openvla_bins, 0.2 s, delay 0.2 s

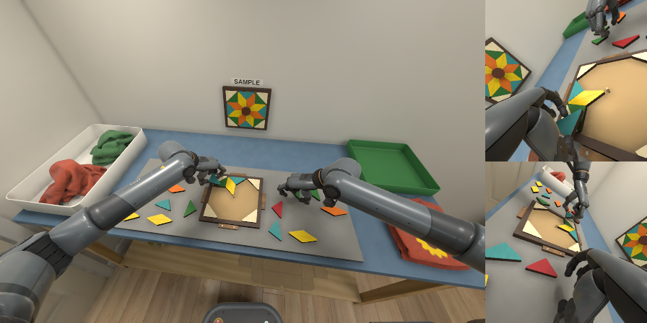R 189 136 669, 0 69 72, -84 -39 38, 25, tips 17 18 108, 26 74 109, 6 43 75, -13 40 66. L -124 73 725, -1 68 73, -77 46 -44, 19, tips 17 -22 108, 26 -70 109, 6 -45 63, -14 -43 57. Base. Camera 632, 0 -68 -73

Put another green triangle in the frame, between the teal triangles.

151 121 136 127 113 112 66 128 128 128 128 128 128 128 128 128 128 128 128 167 142 117 128 154 157 10 128 128 128 128 128 128 128 128 128 128 128 128 128 128 128
